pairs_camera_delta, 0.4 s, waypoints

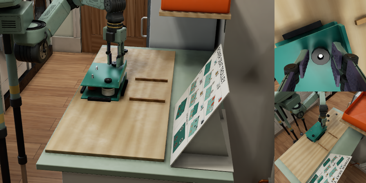R -95 -128 1933, -2 91 42, 89 21 -41, 36. Base. Camera 796, 2 -91 -42

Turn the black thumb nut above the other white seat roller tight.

position x=+0 y=+0 z=+0 rotation rx=+0.8 ry=-29.6 rz=-13.8 grip=-13 | base forward=+0 left=+0 turn_left=+0.0
